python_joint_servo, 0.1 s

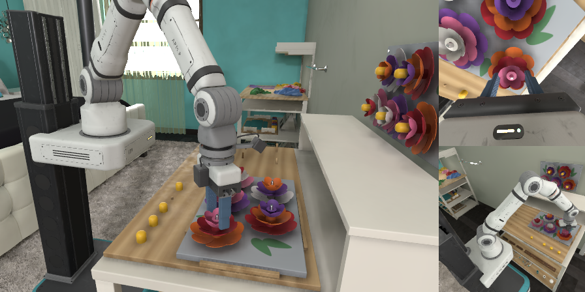R joints 38 41 97 3 40 -74, 565 -350 839, 0 0 -100, 55 -83 0, 53. Torso joints 488. Base. Camera 647 -823 1148, -16 94 -32, 99 17 1
arm.servo_j([0.664, 0.721, 1.685, 0.053, 0.694, -1.292])
arm.gripper.move(0.053)
torso.move(0.488)
base.move(0.000, 0.000, 0.000)

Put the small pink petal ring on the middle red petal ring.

arm.servo_j([0.663, 0.719, 1.686, 0.055, 0.693, -1.291])
arm.gripper.move(0.045)
